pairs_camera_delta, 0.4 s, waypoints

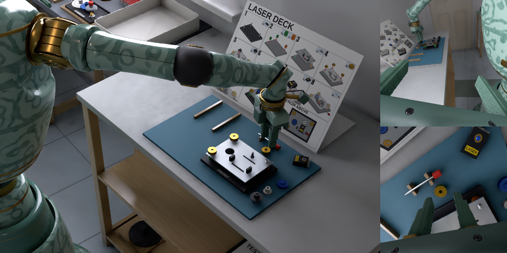R 215 33 1685, 0 75 66, 38 61 -70, 33. L -466 -324 1815, 72 59 -36, -68 70 -21, 110. Base. Camera 1195, 0 -76 -65

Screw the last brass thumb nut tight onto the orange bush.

R: position x=-2 y=+30 z=+34 | L: position x=+0 y=+0 z=+0
